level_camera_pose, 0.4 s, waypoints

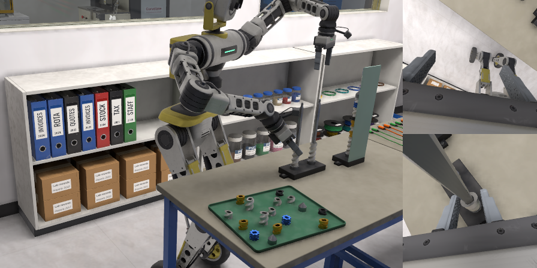R 370 644 1557, 66 74 13, 19 0 -98, 36. L 522 409 1929, 0 100 0, -56 0 -83, 110. Base. Camera 741, 2 36 93, 100 -4 0
R592661639566574513519500402036 L630602732500600500444500417110 B500500500

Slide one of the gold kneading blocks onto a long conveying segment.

R586656635566574511516500401036
